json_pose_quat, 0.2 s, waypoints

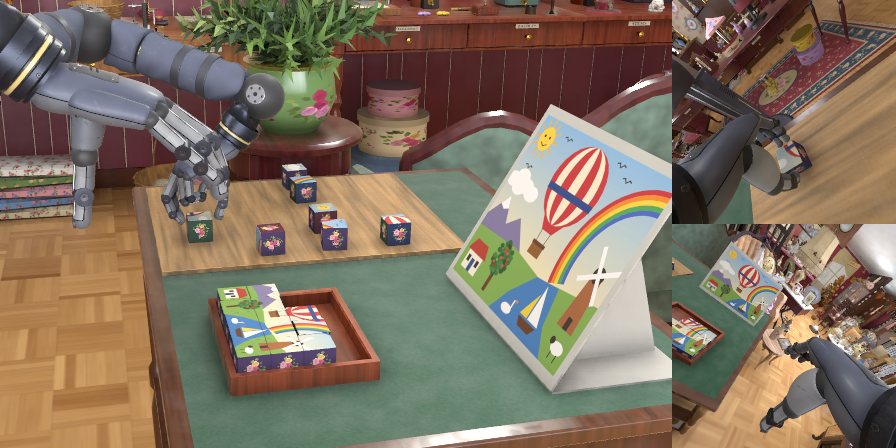R 444 -195 313, 20 6 -98, 93 32 21, 96, tips 15 -12 123, 21 106 124, 4 106 125, -13 107 122, -28 104 102. L 324 483 53, 0 0 -100, 95 30 0, 47, tips 15 -15 124, 24 -77 125, 7 -77 126, -10 -40 66, -22 -39 60. Camera 670 -951 578, -8 93 -35, 100 9 2
{"right": {"position": [0.444, -0.195, 0.313], "rotation": [0.062, 0.578, 0.810, 0.083], "gripper": 0.096, "thumb": [0.015, -0.012, 0.123], "index": [0.021, 0.106, 0.124], "middle": [0.004, 0.106, 0.125], "ring": [-0.013, 0.107, 0.122], "little": [-0.028, 0.104, 0.102]}, "left": {"position": [0.324, 0.483, 0.053], "rotation": [0.001, 0.590, 0.808, -0.001], "gripper": 0.047, "thumb": [0.015, -0.015, 0.124], "index": [0.024, -0.077, 0.125], "middle": [0.007, -0.077, 0.126], "ring": [-0.010, -0.040, 0.066], "little": [-0.022, -0.039, 0.060]}}

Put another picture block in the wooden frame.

{"left": {"position": [0.324, 0.483, 0.048], "rotation": [0.002, 0.590, 0.807, -0.001], "gripper": 0.039, "thumb": [0.015, -0.019, 0.124], "index": [0.024, -0.072, 0.125], "middle": [0.007, -0.071, 0.126]}}
